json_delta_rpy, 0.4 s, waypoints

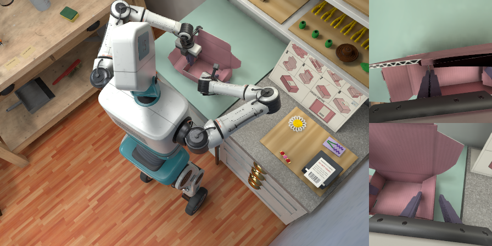R 458 -81 52, 62 6 -78, -1 -100 -8, 56. L 465 120 39, 1 0 -100, 0 -100 0, 2. Base. Camera -258 -545 1530, 26 30 -92, 58 -81 -10

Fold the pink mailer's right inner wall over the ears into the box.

{"right": {"position": {"x": 0.3, "y": -7.2, "z": -14.0}, "rotation": {"roll": -4.6, "pitch": 0.5, "yaw": 0.0}, "grip": 0.31}, "left": {"position": {"x": 0.2, "y": 1.1, "z": -0.6}, "rotation": {"roll": -0.1, "pitch": 0.3, "yaw": -0.6}, "grip": 0.00}}
